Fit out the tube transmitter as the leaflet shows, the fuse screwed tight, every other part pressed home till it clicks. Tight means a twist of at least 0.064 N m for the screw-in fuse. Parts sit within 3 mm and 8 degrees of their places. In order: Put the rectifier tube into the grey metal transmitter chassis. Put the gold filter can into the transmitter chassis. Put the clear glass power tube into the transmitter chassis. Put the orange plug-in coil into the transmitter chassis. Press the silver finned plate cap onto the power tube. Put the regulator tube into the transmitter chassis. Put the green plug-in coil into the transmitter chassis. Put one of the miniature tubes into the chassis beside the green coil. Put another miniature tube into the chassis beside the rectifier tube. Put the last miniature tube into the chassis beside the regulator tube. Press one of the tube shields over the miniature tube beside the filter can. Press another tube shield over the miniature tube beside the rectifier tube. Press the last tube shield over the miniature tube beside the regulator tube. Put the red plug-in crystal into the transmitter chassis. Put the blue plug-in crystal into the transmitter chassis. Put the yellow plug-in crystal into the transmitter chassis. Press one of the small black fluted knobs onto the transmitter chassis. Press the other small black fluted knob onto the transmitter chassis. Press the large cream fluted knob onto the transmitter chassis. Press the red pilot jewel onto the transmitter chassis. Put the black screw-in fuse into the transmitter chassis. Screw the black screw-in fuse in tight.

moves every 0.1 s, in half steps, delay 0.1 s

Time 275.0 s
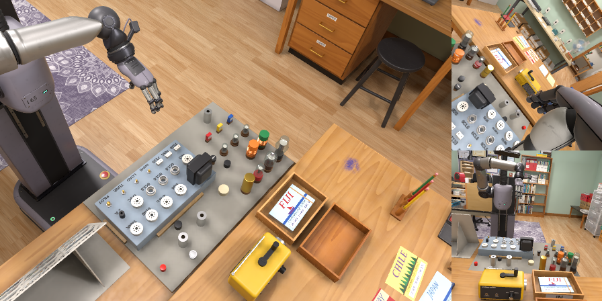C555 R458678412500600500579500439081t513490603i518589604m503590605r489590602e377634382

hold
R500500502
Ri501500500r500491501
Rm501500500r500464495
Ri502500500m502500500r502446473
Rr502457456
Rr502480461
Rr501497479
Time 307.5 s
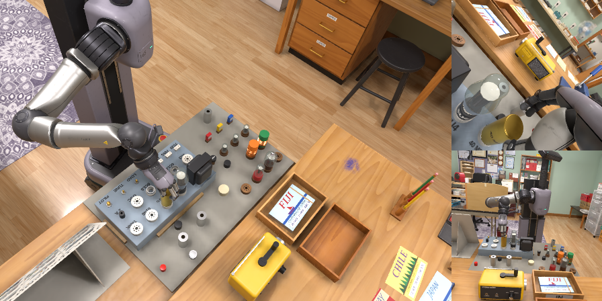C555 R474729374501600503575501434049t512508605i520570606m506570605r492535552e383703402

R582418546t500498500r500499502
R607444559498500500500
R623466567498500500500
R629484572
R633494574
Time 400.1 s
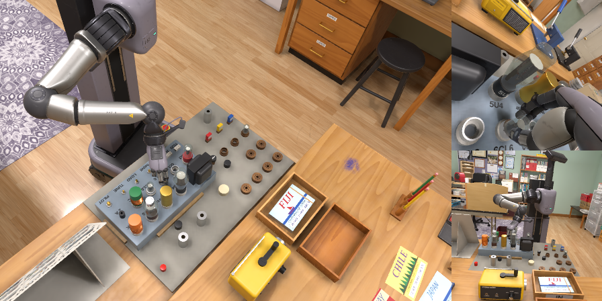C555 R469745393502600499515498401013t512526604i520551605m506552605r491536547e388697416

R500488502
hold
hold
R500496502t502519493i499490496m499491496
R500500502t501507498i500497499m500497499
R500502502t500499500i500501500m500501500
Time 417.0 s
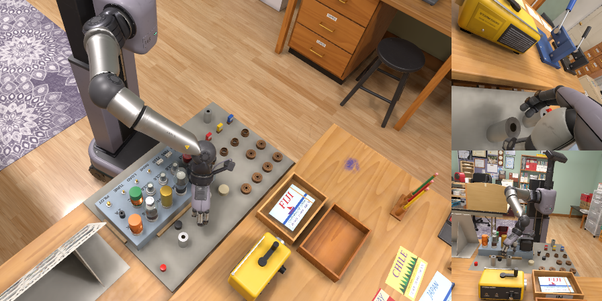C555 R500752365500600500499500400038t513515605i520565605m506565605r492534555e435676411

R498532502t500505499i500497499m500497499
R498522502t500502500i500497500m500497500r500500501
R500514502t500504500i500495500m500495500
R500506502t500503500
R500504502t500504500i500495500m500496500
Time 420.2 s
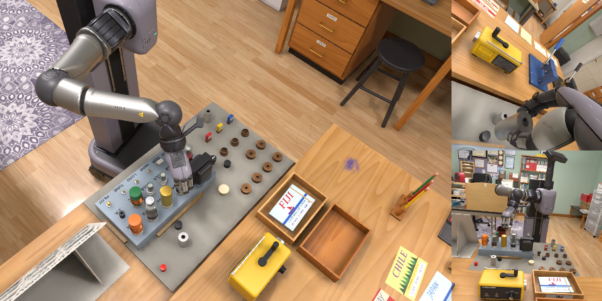C555 R483715372502600500536499407023t513522604i520557605m505557605r492536546e400678411

R386530555500460500500
R412556544500468502500
R441572529500476500500
R469568515500484502500
R486550507
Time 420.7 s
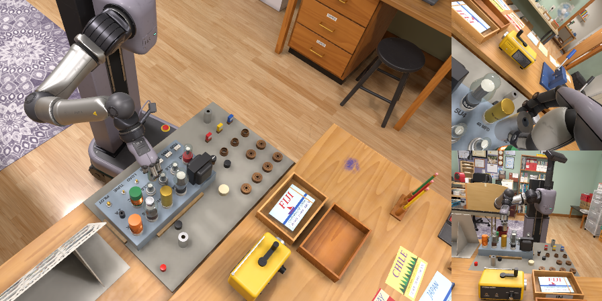C555 R462721383503600500560498420023t513522604i520557605m505557605r492536546e382710423

R496530502
hold
hold
hold
hold
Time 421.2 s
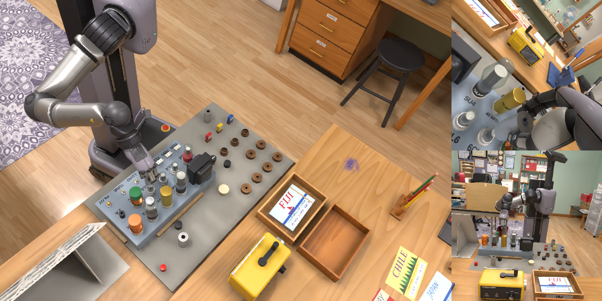C555 R460728383503600501563499422023t513522604i520557605m505557605r492536546e379714426

R500500502
R500504502
R500516502
R502528502t502510498
R502540502
R500546502
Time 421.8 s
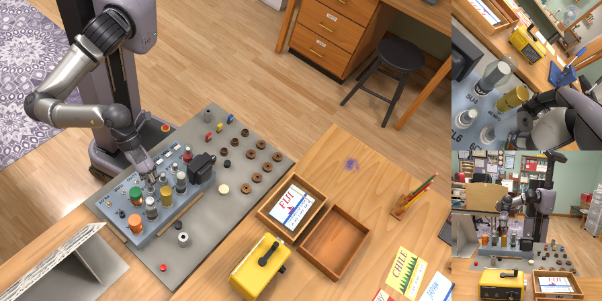C555 R460732383502600501563499422023t514522604i520557605m505557605r492536546e378715428

R500542502
R500536502
R502528502
R502520502e498512508
R502516500
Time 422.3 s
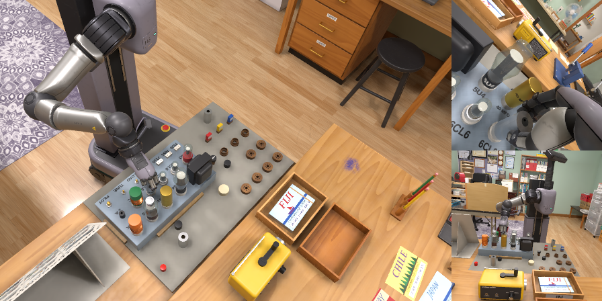C555 R460740383503600501563499422023t514522604i520557605m505557605r492536546e377716430

R500512500
hold
R500504502
hold
hold
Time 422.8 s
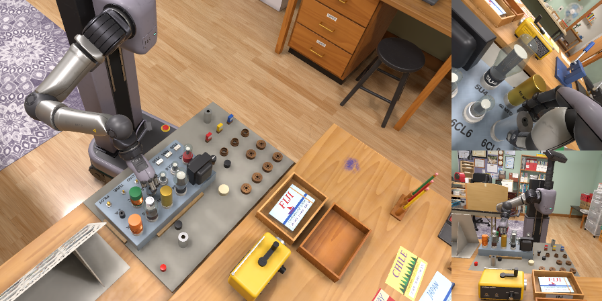C555 R460742383503600501563499422023t514522604i520557605m505557605r492536546e377717430

Rt500510497m500496499
hold
R502500502t500515496i499492498m499494498
R502502502
R502504502t500508498i499496499m500497499
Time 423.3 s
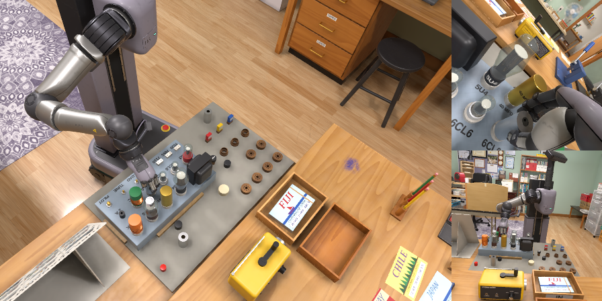C555 R460742383503600501563499422022t513522604i520557605m505557605r492536546e377717430

R500504500t501499500i499500500m501500500
Rt501498500i500502500m501502500
Rt501497500i500503500m500503500
R502490502t500496500i500504500m500504500
R502476500498500504500t500496500i500504500m500504500r500499502
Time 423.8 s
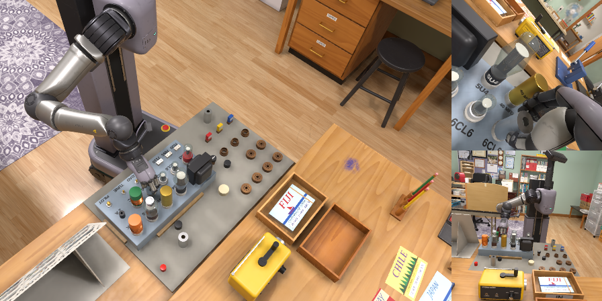C555 R460743383503600501563499422028t514520604i520560605m505560605r492536546e377717430

R502464502498500506500t499496500r500499504
R500464504r500499504
R493474514r500499505
R479486529r500499505
R475498533
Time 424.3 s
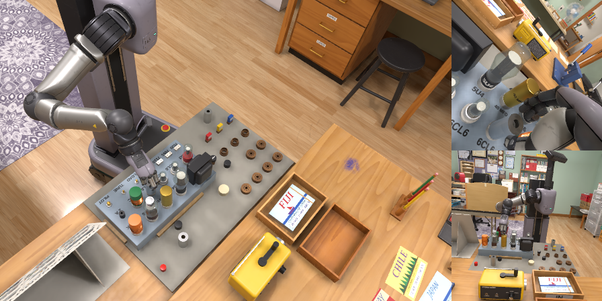C555 R459737384500600500563500422035t513515604i520563605m506563605r492534552e378715429

R483510523e487522525
R492518510r500500501
R500524504r500500501
R500526502
R500528502i500501500m500501501
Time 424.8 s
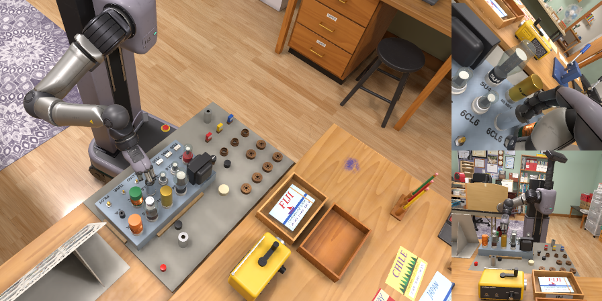C555 R456738388501600499563498422035t513515604i520563605m505563604r492534555e375719433

R500516500
R500498502
R508490492
R521488477
R527494471
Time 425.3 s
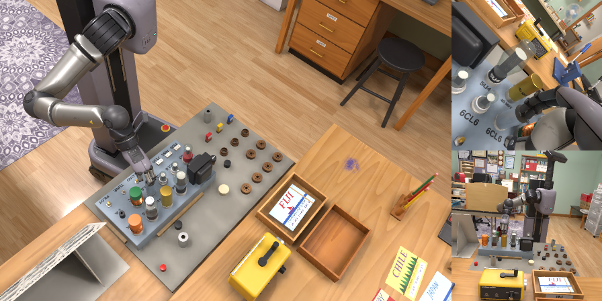C555 R457737386500600500563500422036t513515604i520564605m506564605r492534555e376717431

R523506477
R513520487t500502500i500499500m500498499e508500494
R506532496t500508499i500496500m500495499r500500499
R502532500t499505500i500495500m500495500r500501500
R500524502m500496500r500500501
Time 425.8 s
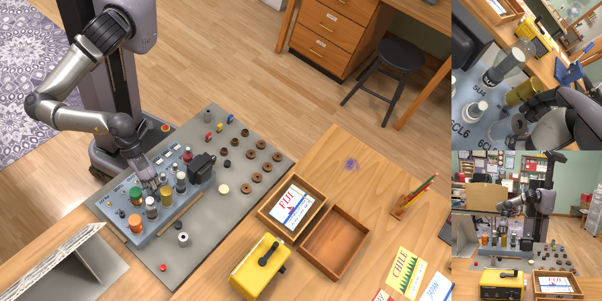C555 R460741383500600500563500422028t513520604i520561605m506560605r492534555e378716429

R500512502t500497500i500496500m500496500r500500501
Rt500498500i500496500m500495500
R502502502i500496500m500500501
R502502502t500503500i500499500m500499500r500500499
Rt501510498i499497499m500496498r500500498
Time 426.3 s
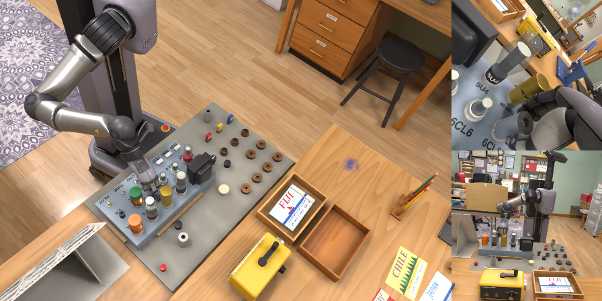C555 R460743383500600500563500422026t513518604i520557605m506558606r492534556e377716429

R500500502t501516497i499494498m499493497r500500497
R500496502t501515496i499493498m499493497
R500490502t501515496i499492498m500492497r500500498
R500488502i499491498m500491497r500500498
Rr500500498
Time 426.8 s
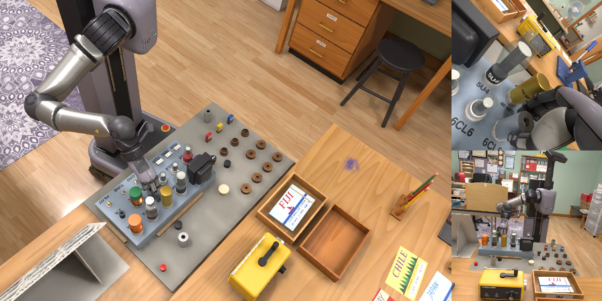C555 R460743383500600501563501422022t513522604i520557605m505557605r492534552e377716429

Rt501515496r500500498
R500490502
Rm500492497r500500498
hold
Rt501511497i499494498m500494498
R500496502t500504499i500498499m500498499r500500501
R500502502t500499500i500501500m500501500
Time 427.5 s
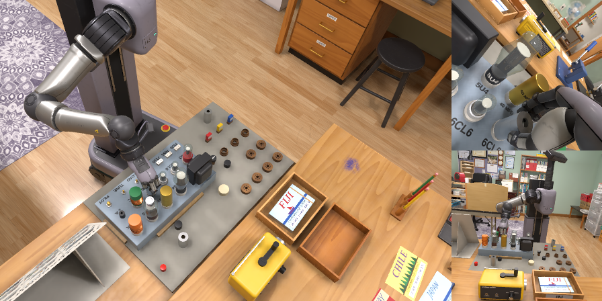C555 R460743383500600500563500422022t513522604i520556605m505556605r492534549e377716429

R500504502t500498500i500502500m500502500
Rt500497500i500503500m500503500
R500500502t500496500i500504500m500504500
R502494502t500496500i500505500m500505500r500500502
R502474502r500500504
